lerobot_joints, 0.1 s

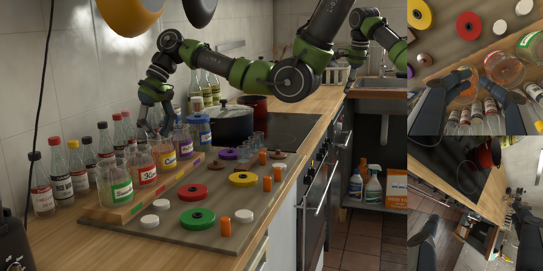R joints 37 -21 142 0 -111 -1, 351 -423 230, 61 -45 -65, 53 -38 76, 126, tips 0 -75 146, 12 74 147, -12 74 147. L joints 5 21 89 -34 -89 -122, 609 326 169, 0 -1 -100, 37 93 -1, 12, tips 0 15 145, 12 -14 147, -12 -14 147. Torso joints 816. Base. Camera -113 1100 460, 57 -77 -28, -81 -58 -6
{"right_j1.pos": 37.5, "right_j2.pos": -21.4, "right_j3.pos": 141.5, "right_j4.pos": 0.2, "right_j5.pos": -110.7, "right_j6.pos": -1.5, "right_grip.pos": 100, "right_thumb_x.pos": 0.0, "right_thumb_y.pos": -74.9, "right_thumb_z.pos": 145.6, "right_index_x.pos": 11.5, "right_index_y.pos": 73.7, "right_index_z.pos": 146.7, "right_middle_x.pos": -11.5, "right_middle_y.pos": 73.7, "right_middle_z.pos": 146.7, "left_j1.pos": 4.7, "left_j2.pos": 20.7, "left_j3.pos": 88.7, "left_j4.pos": -34.5, "left_j5.pos": -89.4, "left_j6.pos": -122.3, "left_grip.pos": 10, "left_thumb_x.pos": 0.0, "left_thumb_y.pos": 15.0, "left_thumb_z.pos": 145.1, "left_index_x.pos": 11.5, "left_index_y.pos": -14.4, "left_index_z.pos": 146.8, "left_middle_x.pos": -11.5, "left_middle_y.pos": -14.4, "left_middle_z.pos": 146.6, "t1.pos": 816.1, "forward.pos": 0.0, "left.pos": 0.0, "turn_left.pos": 0.0}

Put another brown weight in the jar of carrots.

{"right_j1.pos": 37.4, "right_j2.pos": -21.4, "right_j3.pos": 141.5, "right_j4.pos": 0.2, "right_j5.pos": -110.7, "right_j6.pos": -1.5, "right_grip.pos": 100, "right_thumb_x.pos": 0.0, "right_thumb_y.pos": -74.8, "right_thumb_z.pos": 145.6, "right_index_x.pos": 11.5, "right_index_y.pos": 73.6, "right_index_z.pos": 146.7, "right_middle_x.pos": -11.5, "right_middle_y.pos": 73.6, "right_middle_z.pos": 146.8, "left_j1.pos": -3.0, "left_j2.pos": 17.2, "left_j3.pos": 94.0, "left_j4.pos": -36.2, "left_j5.pos": -93.7, "left_j6.pos": -119.4, "left_grip.pos": 10, "left_thumb_x.pos": 0.0, "left_thumb_y.pos": 15.1, "left_thumb_z.pos": 145.1, "left_index_x.pos": 11.5, "left_index_y.pos": -14.5, "left_index_z.pos": 146.7, "left_middle_x.pos": -11.5, "left_middle_y.pos": -14.6, "left_middle_z.pos": 146.5, "t1.pos": 816.0, "forward.pos": 0.0, "left.pos": 0.0, "turn_left.pos": 0.0}
